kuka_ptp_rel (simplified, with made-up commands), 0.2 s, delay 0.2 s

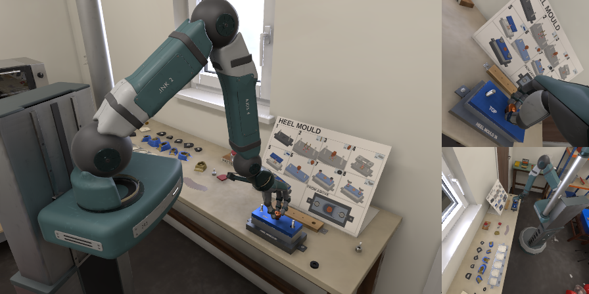R joints -48 43 129 -30 -16, 365 343 84, 15 -9 -98, 49 87 0, 14, tips 15 32 124, 24 60 126, 6 61 125. Torso joints 731. Base. Camera 479 -449 682, -31 85 -43, 94 34 -2

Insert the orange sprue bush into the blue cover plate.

PTP_REL {A1 0.06, A2 0.29, A3 -0.07, A4 -0.21, A5 -0.04}
GRIP(0.0)
SET_thumb({thumb_x -0.1, thumb_y 1.1, thumb_z -1.0})
